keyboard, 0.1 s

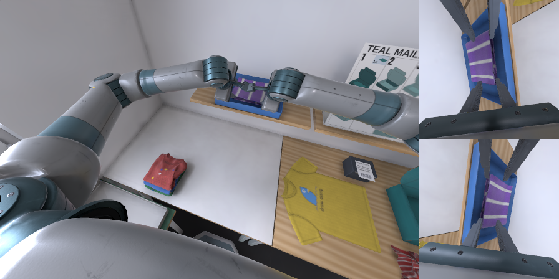R 239 406 542, 16 68 72, 24 -73 64, 40. L 109 406 590, 35 68 64, -23 73 -64, 40. Base. Head 18 52. Camera 1658, 0 79 61, 100 0 0

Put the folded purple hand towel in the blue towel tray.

R> a2 r6 s5 z2 L> a2 r6 s5 z2
